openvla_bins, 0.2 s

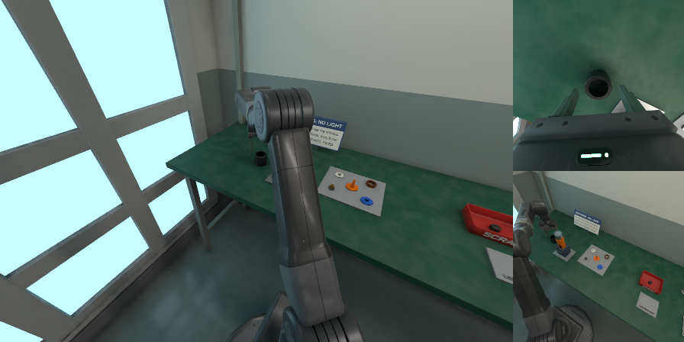R 20 -95 853, 0 80 60, 100 -1 1, 76. Base. Camera 512, 0 -80 -60

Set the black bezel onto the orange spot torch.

128 131 131 128 128 128 175 128 128 128
